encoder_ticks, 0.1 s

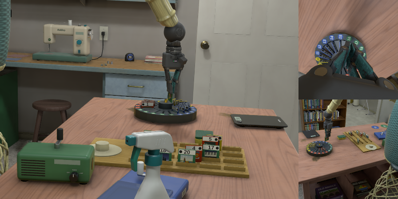R joints 118 -15 -1 84 14 -34 102, 828 -68 906, 0 -1 -100, -99 17 0, 2. Torso joints 760. Base. Camera -16 -1784 1271, 39 90 -21, 92 -39 4
3396,1873,2040,3007,2202,1661,3205,2,760,0,0,2048

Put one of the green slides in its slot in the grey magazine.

3373,1873,2050,2987,2185,1666,3263,0,760,0,0,2048
